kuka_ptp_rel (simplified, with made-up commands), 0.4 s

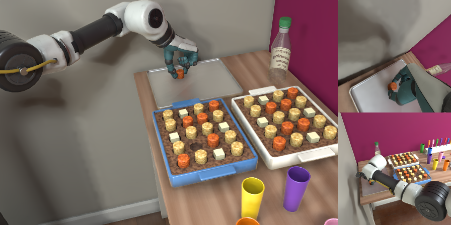R joints 58 -8 40 -13 -56 14, 730 -155 23, -1 1 -100, 100 -9 -1, 10, tips 15 29 124, 15 65 126, 6 43 74, -10 40 66, -21 39 59. Torso joints 259. Base. Camera 201 -731 487, 50 61 -61, 73 -68 -8

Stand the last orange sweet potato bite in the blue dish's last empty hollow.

PTP_REL {A1 0.19, A2 -0.01, A3 -0.68, A4 -0.07, A5 0.46, A6 0.16}
GRIP(0.0)
SET_thumb({thumb_x 0.9, thumb_y 5.1, thumb_z -2.6})
SET_index({index_x 0.8, index_y -5.2, index_z -2.6})
SET_middle({middle_x 0.1, middle_y 0.1, middle_z -1.9})
SET_ring({ring_x 0.1, ring_y 0.6, ring_z -2.5})
SET_little({little_x 0.7, little_y 0.6, little_z -3.0})
